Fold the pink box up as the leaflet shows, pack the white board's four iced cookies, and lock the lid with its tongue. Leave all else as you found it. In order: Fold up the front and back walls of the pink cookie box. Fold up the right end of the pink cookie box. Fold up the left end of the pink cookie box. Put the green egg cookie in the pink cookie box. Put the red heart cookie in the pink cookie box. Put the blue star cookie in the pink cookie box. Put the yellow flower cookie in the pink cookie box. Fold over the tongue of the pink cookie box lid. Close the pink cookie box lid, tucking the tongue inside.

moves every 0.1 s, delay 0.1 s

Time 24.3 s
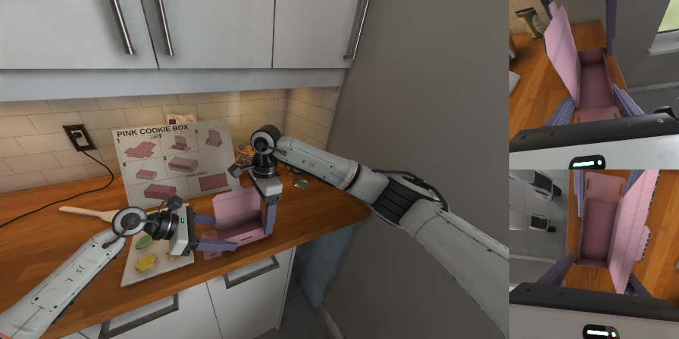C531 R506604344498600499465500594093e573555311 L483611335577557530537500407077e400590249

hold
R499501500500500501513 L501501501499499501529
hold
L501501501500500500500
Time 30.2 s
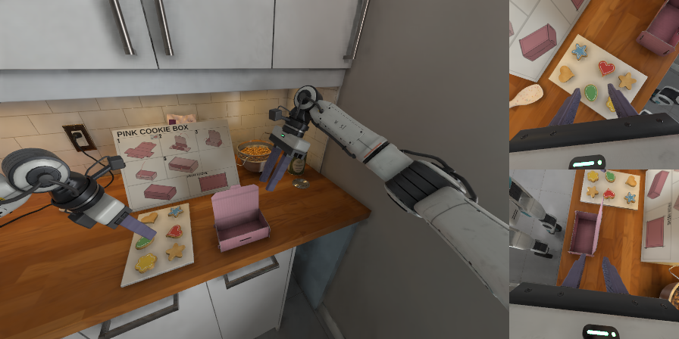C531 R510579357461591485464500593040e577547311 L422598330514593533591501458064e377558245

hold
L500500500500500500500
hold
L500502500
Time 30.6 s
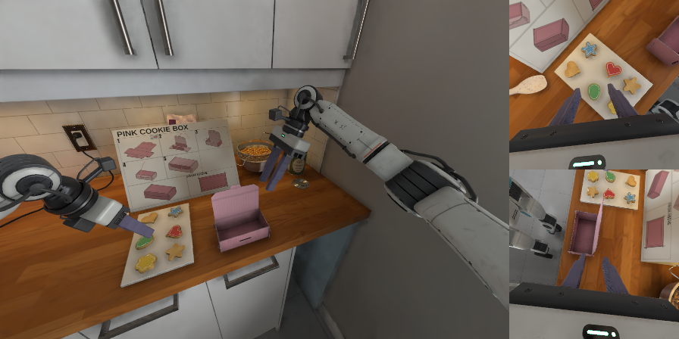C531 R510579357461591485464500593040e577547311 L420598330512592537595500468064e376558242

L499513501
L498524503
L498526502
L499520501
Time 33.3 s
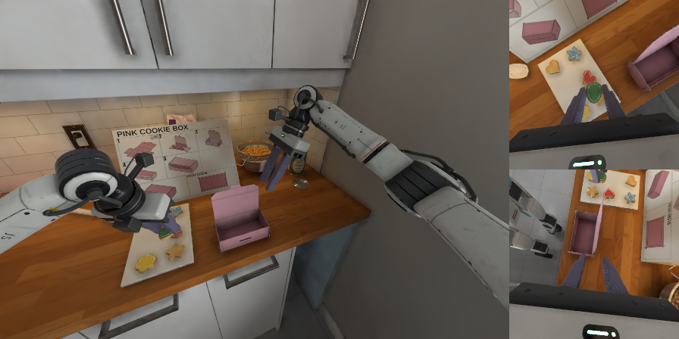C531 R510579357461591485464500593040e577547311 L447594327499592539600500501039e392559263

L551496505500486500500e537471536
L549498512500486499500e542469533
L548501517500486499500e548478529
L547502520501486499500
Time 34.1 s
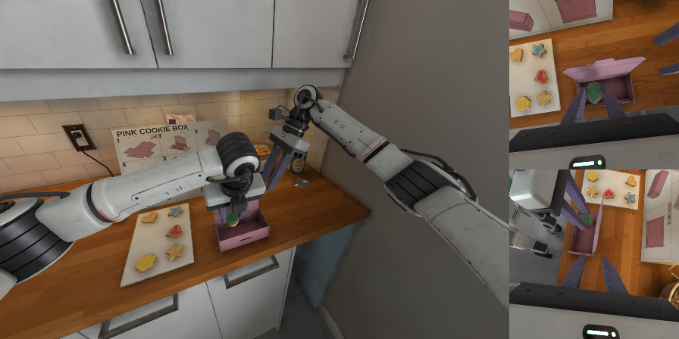C531 R510579357461591485464500593040e577547311 L489594339486592536593501536039e434545284

L521507511
L513506507
L506503504
L502501501
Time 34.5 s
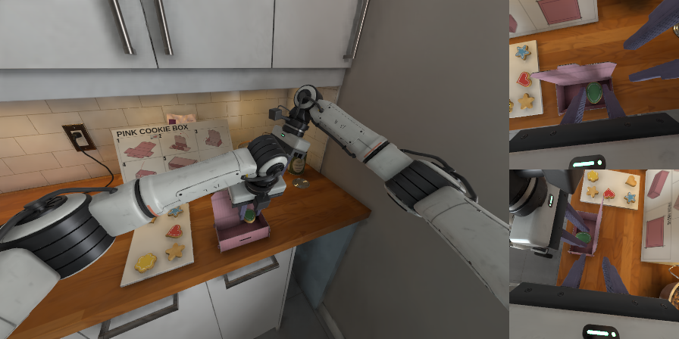C531 R510579357461591485464500593040e577547311 L497596343485592536593501536039e440545285

hold
hold
L499509500
L498519499
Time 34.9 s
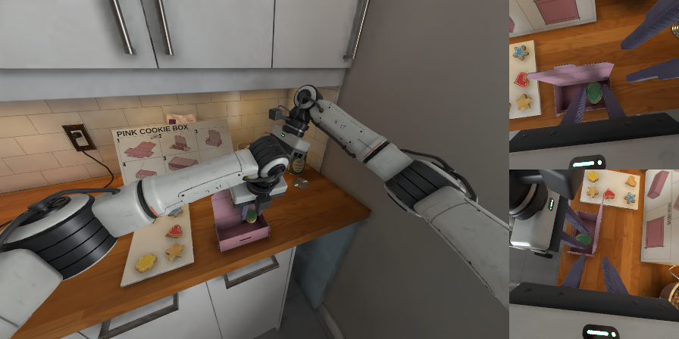C531 R510579357461591485464500593040e577547311 L497596343486592537594500535039e441545285

L498530499
L499535500
L501526501
L502514501500500499510
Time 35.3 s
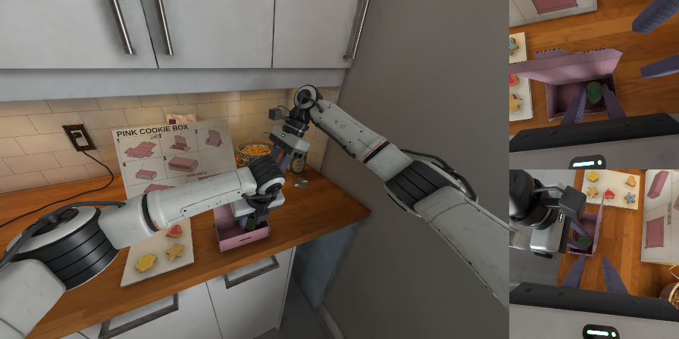C531 R510579357461591485464500593040e577547311 L497610343486592536593501535039e440553284

L502505500500500499505
hold
hold
hold
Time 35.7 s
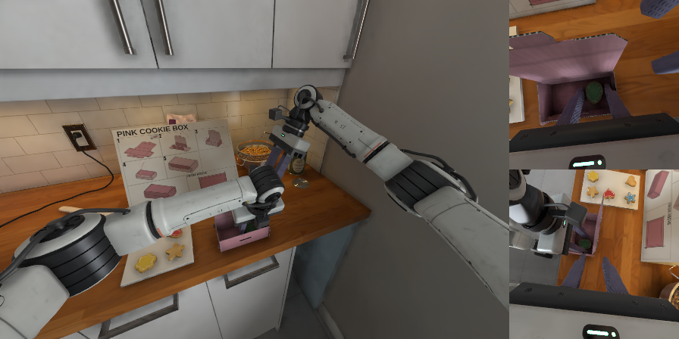C531 R510579357461591485464500593040e577547311 L497612343486592536593500535049e440553284

hold
L500500500
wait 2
L500491500
L499480499
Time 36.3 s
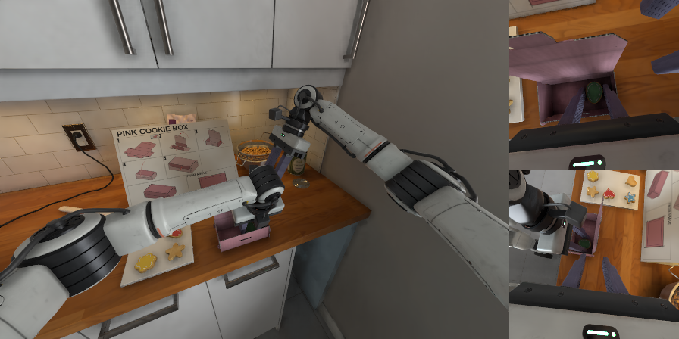C531 R510579357461591485464500593040e577547311 L497612343486592536593500536044e440553284

L497465499
L493457497
L483461489
L472472480500501501521
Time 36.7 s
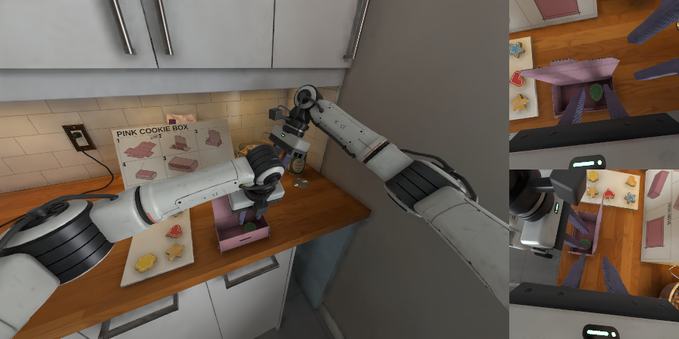C531 R510579357460591485464500593040e577547311 L496598342487592537594499535044e438546285

L461486478500505501500e454493492
L454497480499509500500
L451502480499511500500
L452504481499512500500
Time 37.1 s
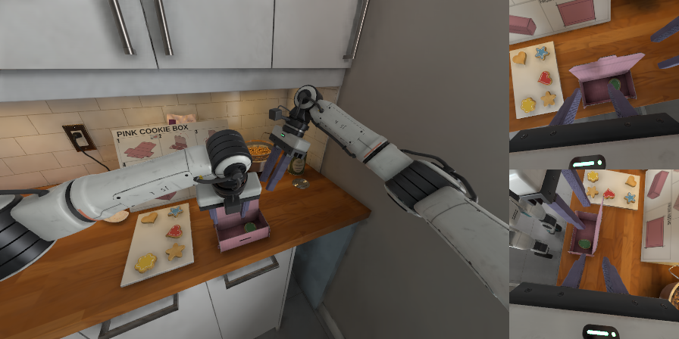C531 R510579357460591485464500593040e577547311 L480590334489592538596500528065e419544281

L451506486499512500500
L450507493499512501500
L452510505499513501500
L455512516500513500500
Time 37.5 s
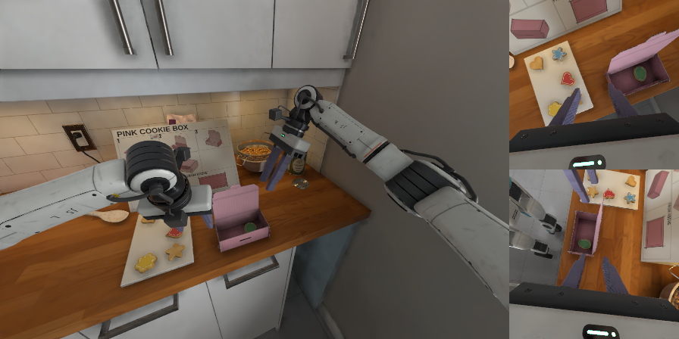C531 R510579357460591485464500593040e577547311 L456593328497592540600500507065e392547265

L462511519500512500500
L471509517500512500500
L481506513500510500500
L488504508500508500500
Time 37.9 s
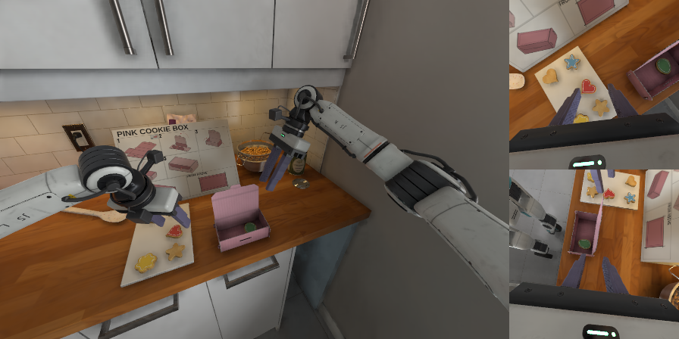C531 R510579357460591485464500593040e577547311 L442597335504592539600500491065e385549259

L494502504
L498501501501501501500
L500500500
L500500500500500500500
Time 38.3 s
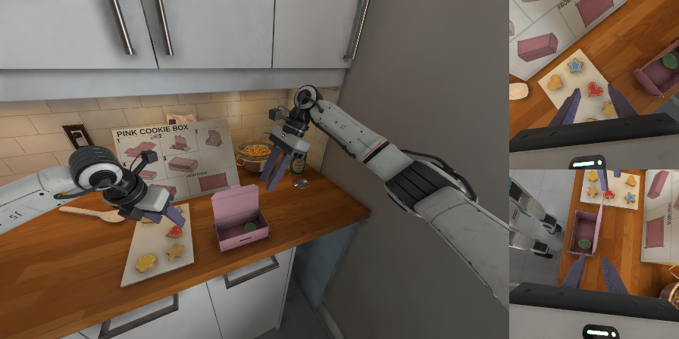C531 R510579357461591485464500593040e577547311 L439598337506592539599500483065e384550257

hold
hold
L500513503
L501525505
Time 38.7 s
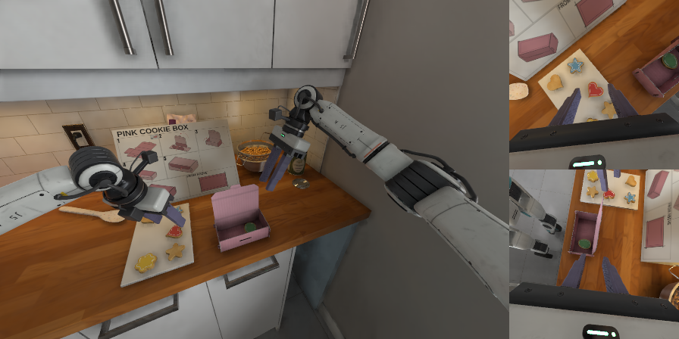C531 R510579357461591485464500593040e577547311 L439598337507592539599500483065e384550257

L501527503
L500520502
L500513500
L500508500
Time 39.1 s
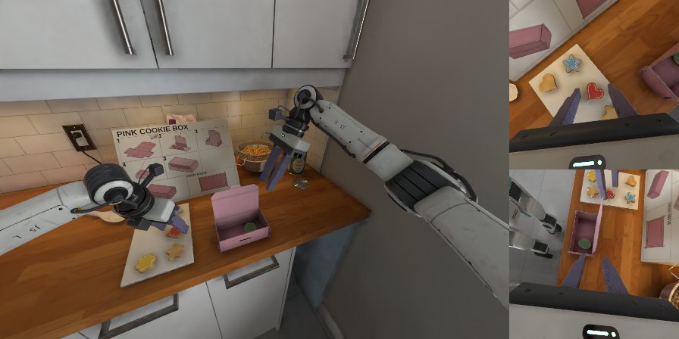C531 R510579357461591485464500593040e577547311 L439609339507592539599500483065e385555257

L500504500
hold
hold
L500500500500500500470
hold
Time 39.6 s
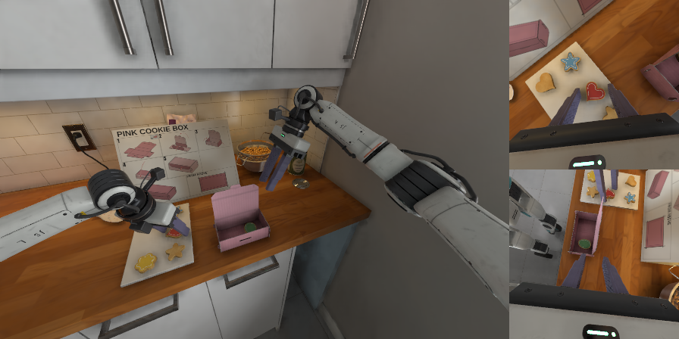C531 R510579357461591485464500593040e577547311 L439610339507592539599500483065e385555257

hold
hold
hold
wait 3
L500492500
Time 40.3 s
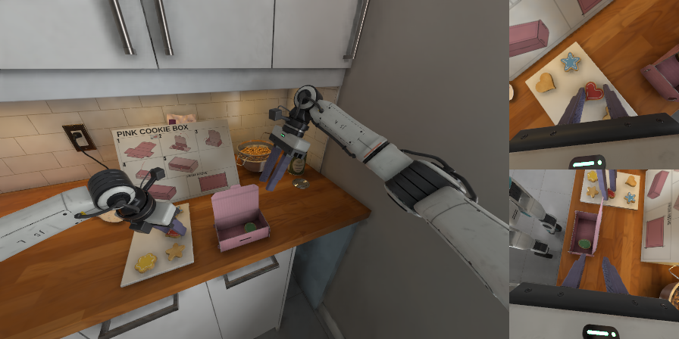C531 R510579357461591485464500593040e577547311 L439610339507592539599500483044e385555257

L500483499500499500500
L505473496500494500500
L512467492500489500500
L521470486500486501500
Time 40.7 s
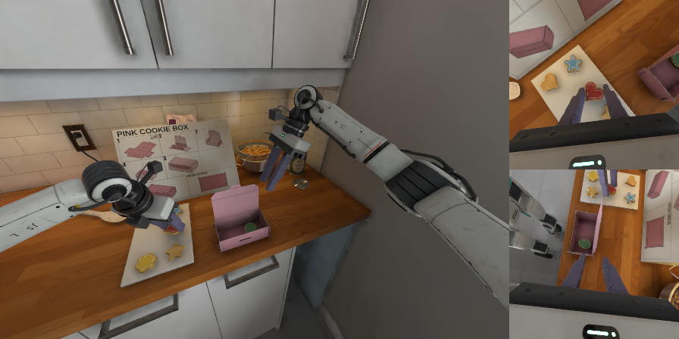C531 R510579357461591485464500593040e577547311 L439604338505592540599500487044e385553258

L528477481500486501500
L534485479499486500500
L538492481499486500500
L541498491500486500500e535493528
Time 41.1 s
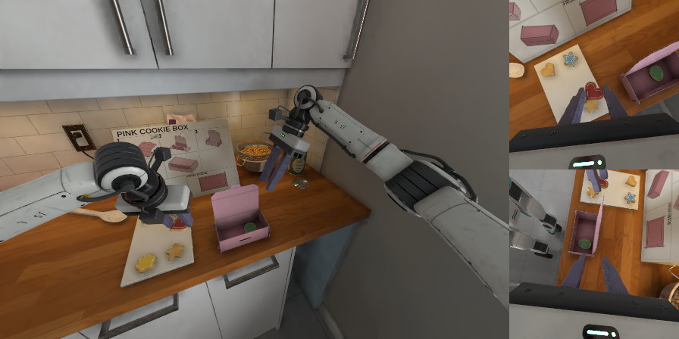C531 R510579357461591485464500593040e577547311 L451593331497592540600500508044e391548265

L543501502500486500500
L542502511500486499500
L540505516500488499500
L534507516500493500500
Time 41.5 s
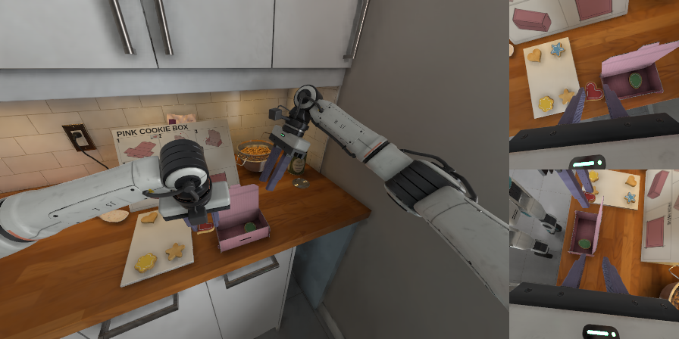C531 R510579357461591485464500593040e577547311 L469593330488592538596500530044e409546277

L528508514501498500500
L521507511
L513505507
L507503503
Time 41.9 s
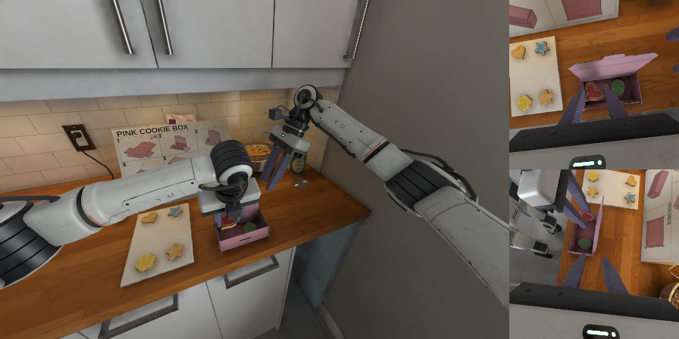C531 R510579357461591485464500593040e577547311 L482596336485592537593501536044e424546283

L502501501
L500500500
hold
L500501500
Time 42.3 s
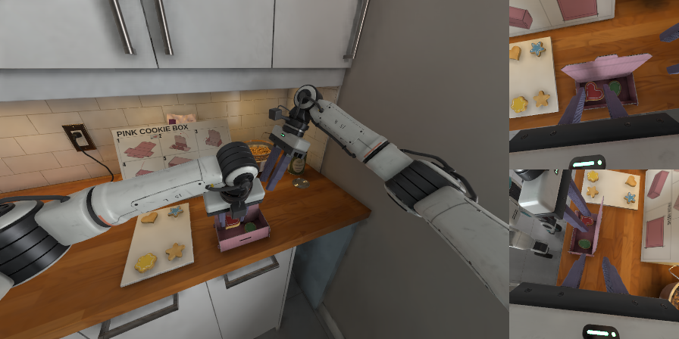C531 R510579357461591485464500593040e577547311 L484597337486592537593500535044e425546283

L500509500
L499518500
L499529500
L500535500
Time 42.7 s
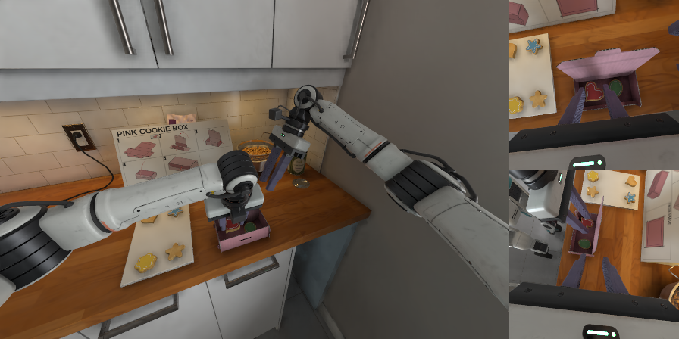C531 R510579357461591485464500593040e577547311 L484604337486592537593500536044e425550282

L500527500
L500513500500500500510
L500505500500500500505
hold
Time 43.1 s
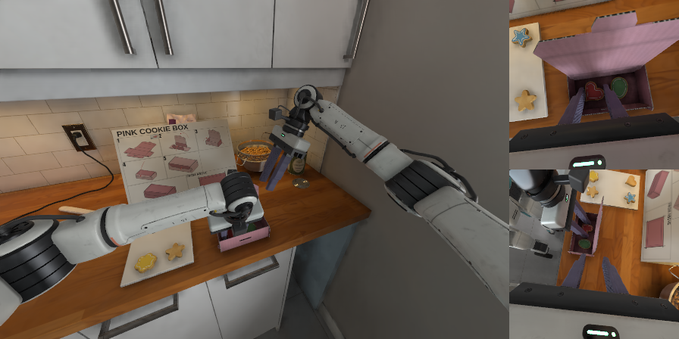C531 R510579357461591485464500593040e577547311 L484612337486592537593500536044e425554282

hold
hold
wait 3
L500491500
L501479500
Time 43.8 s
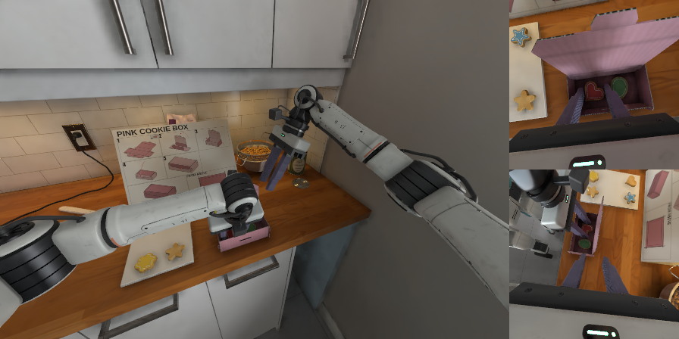C531 R510579357461591485464500593040e577547311 L484612337486592537593500536049e425554282

L503465501
L502457500
L488462492
L472473484500500500523e470485492
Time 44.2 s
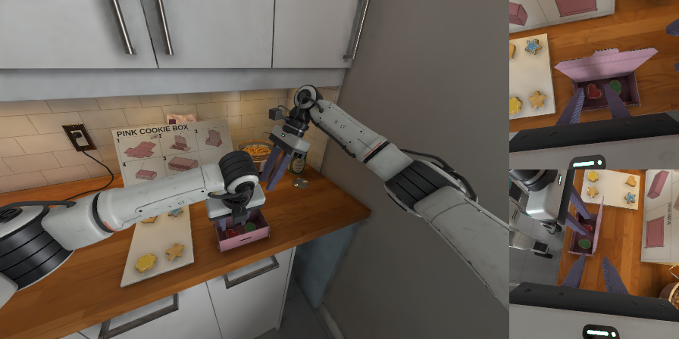C531 R510579357460591485464500593040e577547311 L484596337486592537594500535049e423545283

L460486481500503500500e456492485
L455497481500506500500e450497479
L453504488500508500500e452505475
L453505499500510500500e455506472
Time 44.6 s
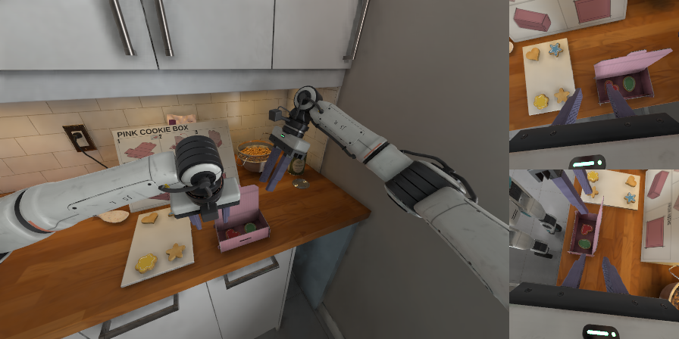C531 R510579357461591485464500593040e577547311 L469591330488591539595499531069e408543277

L457507515499510501500
L463508529499509501500
L468507536500509500500
L469507538501510500500
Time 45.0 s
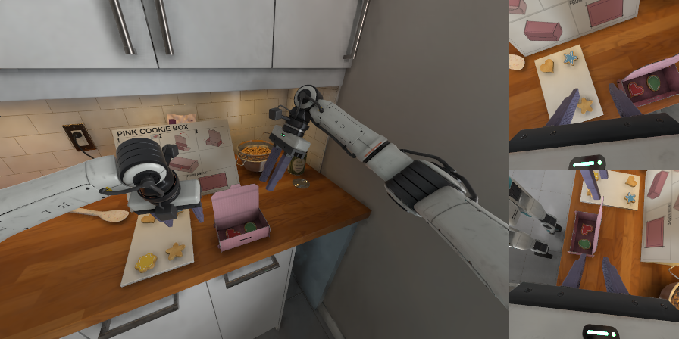C531 R510579357460591485464500593040e577547311 L449593337494592540599500515072e393546267

L469507539501510500500
L471507538501510500500
L475506533501510500500
L480505527501509500500
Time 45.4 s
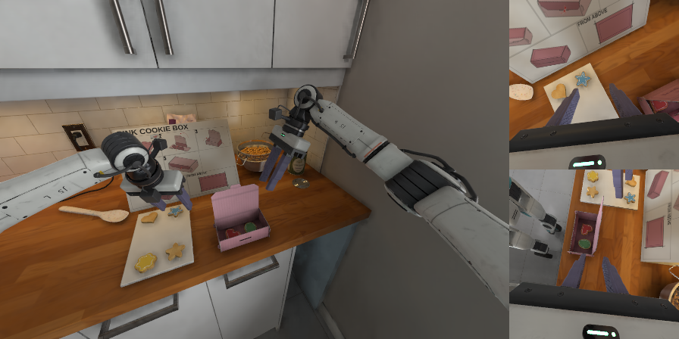C531 R510579357461591485464500593040e577547311 L436596354501591540600500499072e393547266

L486503520502508501500
L491502513502506501500
L495501506501503500500
hold
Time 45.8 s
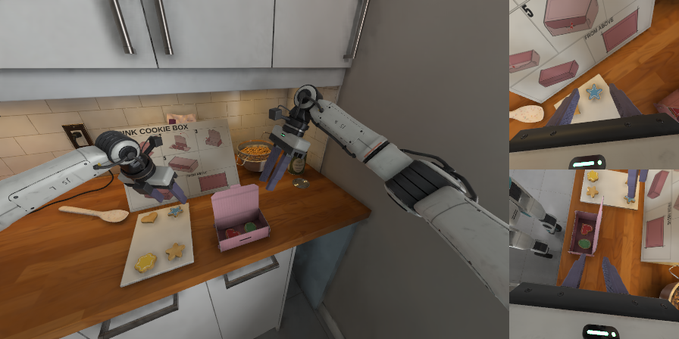C531 R510579357461591485464500593040e577547311 L430598361504591541599500489072e394547267

hold
L500500500
L500502501
L500513503
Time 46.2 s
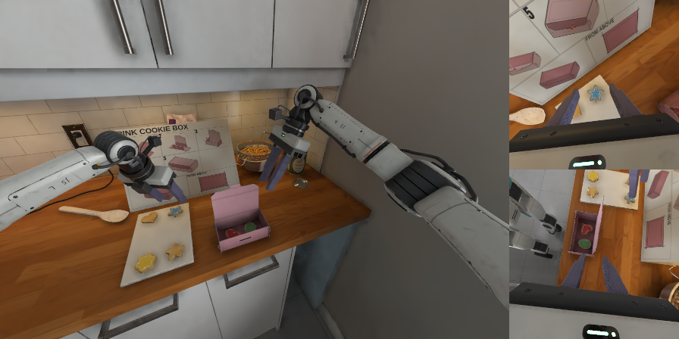C531 R510579357461591485464500593040e577547311 L430598362505591542599500488072e394548267

L501525504
L501526503
L500519502
L500513500
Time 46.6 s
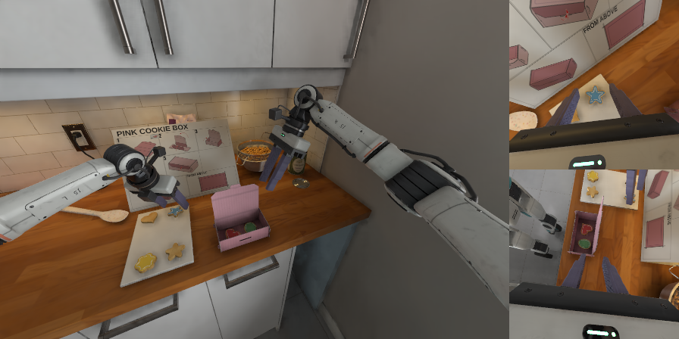C531 R510579357461591485464500593040e577547311 L430608363505591541599500488072e395552267

L500508500
L500504500
hold
hold
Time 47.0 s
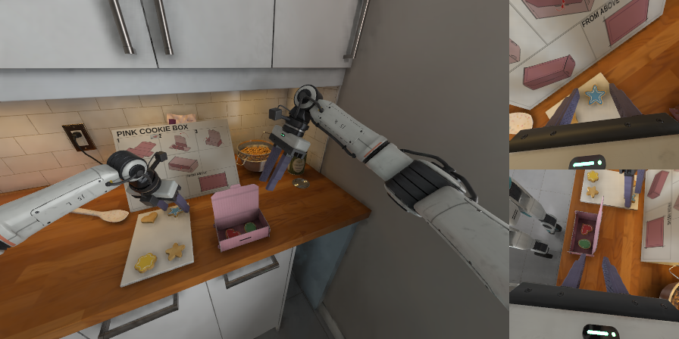C531 R510579357461591485464500593040e577547311 L430610363505591542599500488072e395553267

L501500500500500500470
hold
L500500500
hold
hold
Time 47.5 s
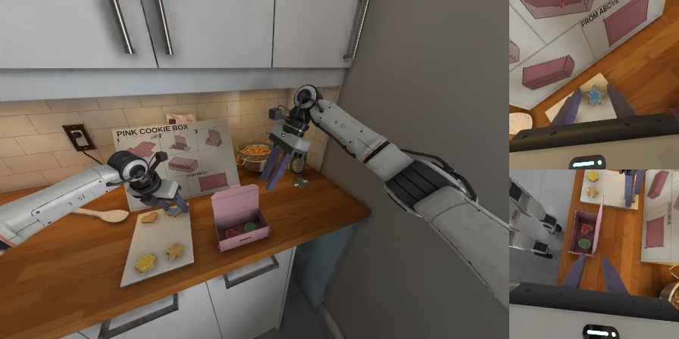C531 R510579357461591485464500593040e577547311 L430610363505591542599500488050e395553267

hold
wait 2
L500492500500500500490
L501484498
L507477489500496500500
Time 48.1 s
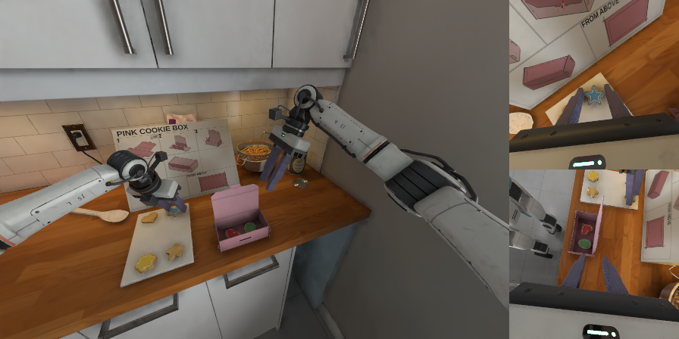C531 R510579357461591485464500593040e577547311 L430608363505591542599500488049e395552267

L515474479500492500500
L522476470500490500500
L528480463499490500500
L531486458499490500500
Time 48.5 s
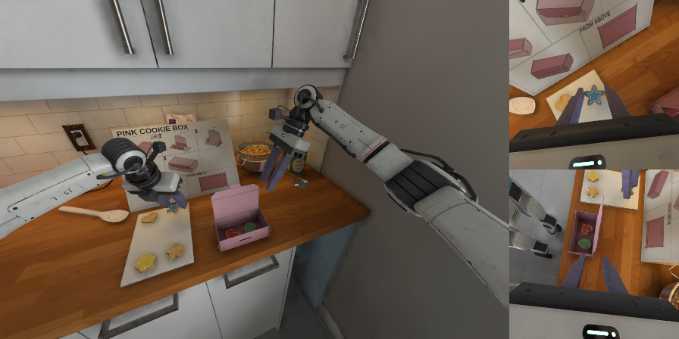C531 R510579357460591485464500593040e577547311 L436598355501590543600500498049e392548266

L532491457499490500500
L533493457499490500500
L535493460499490500500e514494512
L542495474499490500500e528492522
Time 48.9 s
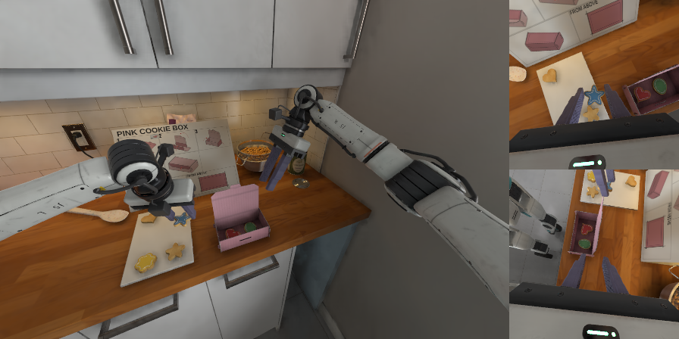C531 R510579357461591485464500593040e577547311 L450593336494590543599500513049e393546266

L548498491498490500500
L551501508498490500500
L550502520500490500500
L549503524501493500500
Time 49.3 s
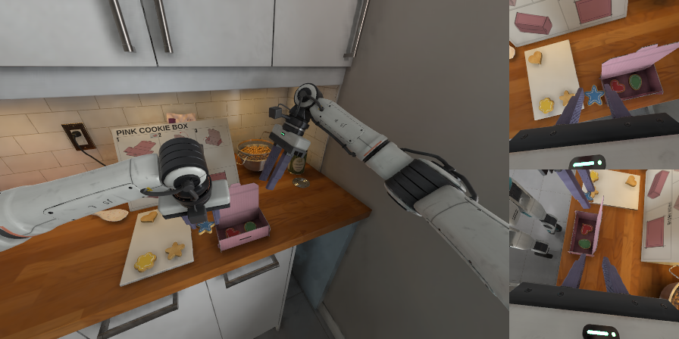C531 R510578357461591485464500593040e577546311 L473591332487591539595501530049e416543280

L548504524501496499500
L540507521
L530508516
L520507511
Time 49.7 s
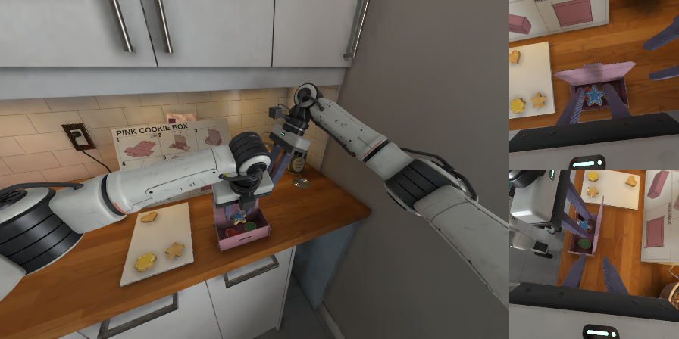C531 R510578357461591485464500593040e577546311 L490593341484591538593501536049e433542284

L513506507
L507504504
hold
hold
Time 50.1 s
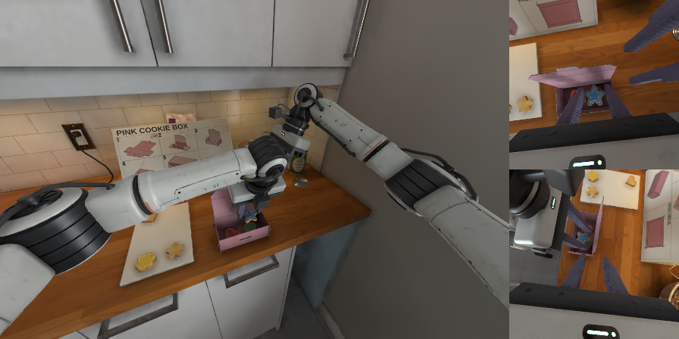C531 R510578357461591485464500593040e577546311 L496596344485591539593500536049e440543285

hold
L500509500
L500518500
L500525500
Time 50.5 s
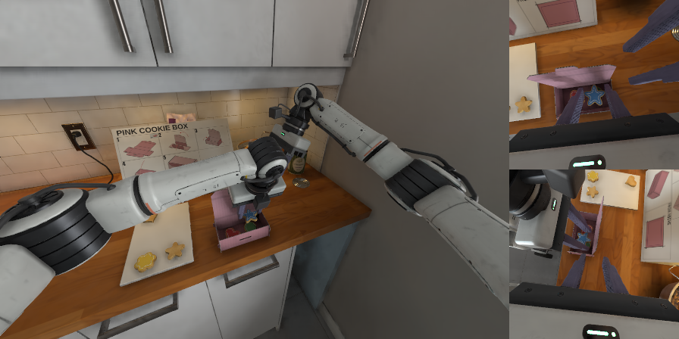C531 R510578357461591485464500593040e577546311 L496597344485591539593500536049e439544285

L500527500
L500520500
L500511500500500500510
L500505500500500500505
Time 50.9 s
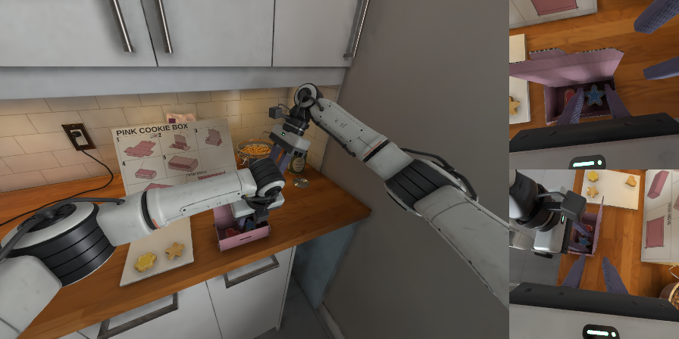C531 R510578357461591485464500593040e577546311 L497607344485591539593500536049e439549285

hold
hold
hold
hold
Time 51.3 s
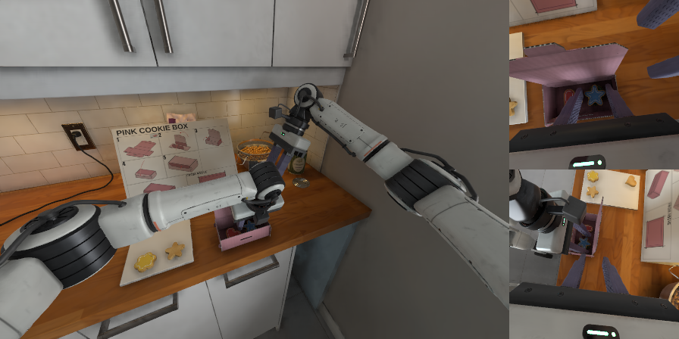C531 R510578357461591485464500593040e577546311 L496609344485591539593500536054e439549285

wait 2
L499491500
L498480499
L497470499
L494465497
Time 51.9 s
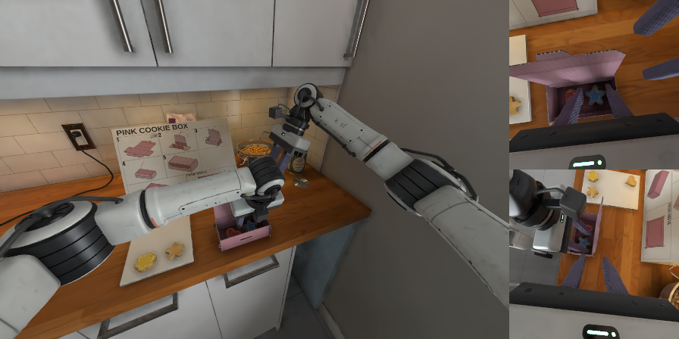C531 R510578357461591485464500593040e577546311 L496603344485591539593500536054e438546285

L485467487
L476474477500500500511
L465486476500502500500
L457496478499504500500
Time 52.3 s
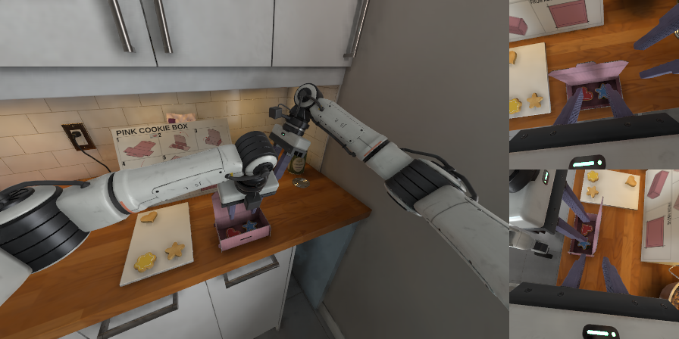C531 R510578357460591485464500593040e577546311 L488590337486591540594499535054e426541283

L453502480498505500500
L452503481498505500500
L453504481498505500500
L453505480498505500500
